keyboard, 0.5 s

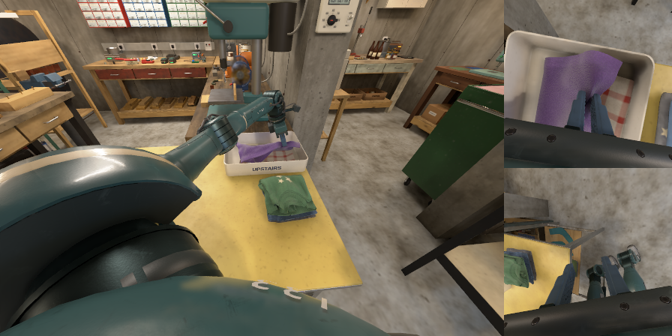R 370 321 -10, -5 93 37, 37 36 -85, 42. L 144 422 657, 33 94 8, 5 7 -100, 10. Base. Head 45 41. Camera 1340, 0 66 75, 100 0 0

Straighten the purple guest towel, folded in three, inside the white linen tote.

L> d20 r5 w4 x5
